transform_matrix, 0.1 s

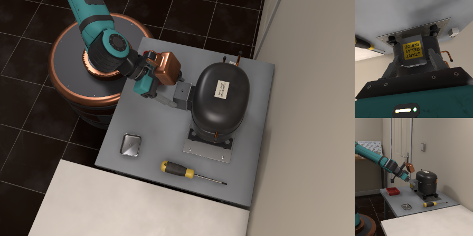R 628 -137 120, 70 30 -65, -39 92 0, 73. Camera 876 -419 864, -24 27 -93, 79 61 -3
matrix: -0.597 -0.385 0.703 0.628 -0.247 0.923 0.296 -0.137 -0.763 0.003 -0.646 0.120; gripper: 0.073

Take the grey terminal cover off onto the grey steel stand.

matrix: -0.596 -0.386 0.705 0.644 -0.248 0.923 0.295 -0.130 -0.764 0.002 -0.645 0.105
